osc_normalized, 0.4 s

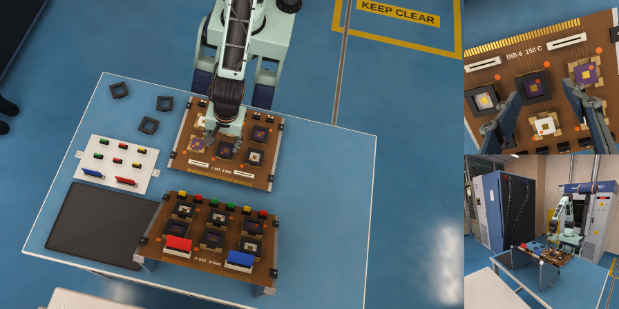R 461 35 930, 0 0 -100, 0 -100 0, 66. Base. Camera 925 97 1918, -40 -2 -91, -22 97 7

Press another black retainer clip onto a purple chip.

[-0.088, -0.633, -0.003, -0.002, -0.005, -0.083, 0.05, 0.000, 0.000, 0.000]
